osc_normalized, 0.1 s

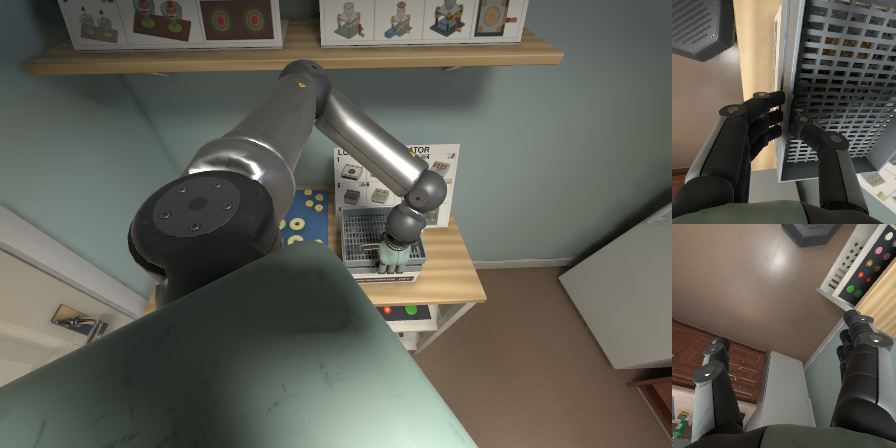R 490 -273 459, 0 0 -100, 0 100 0, 126, tips 0 -75 145, 23 74 147, 0 74 147, -23 74 147. L 404 295 146, 9 15 -98, 48 86 17, 0, tips 0 9 145, 23 -6 147, 0 -7 146, -23 -7 146. Base. Head 58 52. Camera 96 63 783, 32 52 -79, 85 -53 0

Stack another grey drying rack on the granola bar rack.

[0.000, 0.000, 0.000, 0.000, 0.000, 0.000, -1.00, 0.000, 0.000, 0.000, 0.000, 0.000, 0.000, 0.000, 0.000, 0.000, 0.000, 0.000, 0.000, 0.001, 0.003, -0.018, -0.011, 0.006, 0.014, 1.00, 0.000, 0.000, 0.000, 0.000, 0.000, 0.000, 0.000, 0.000, 0.000, 0.000, 0.000, 0.000, 0.000, 0.000, 0.000, 0.000, 0.000]
